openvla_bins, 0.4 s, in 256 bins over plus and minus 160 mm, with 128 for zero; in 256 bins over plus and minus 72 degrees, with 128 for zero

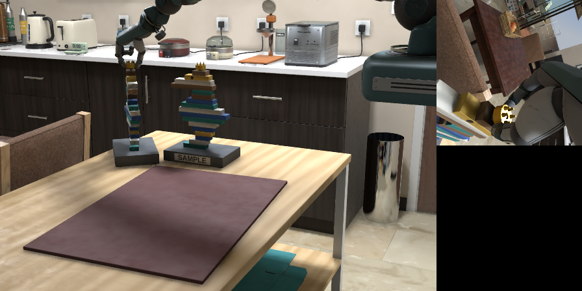R -261 -243 1727, -5 77 64, -99 -11 5, 12, tips 14 28 124, 15 66 125, 7 44 68. Base. Camera 526, -1 -96 -27

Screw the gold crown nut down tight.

129 128 130 84 173 159 0 129 129 127 128 128 128 128 128 126 128 128 128
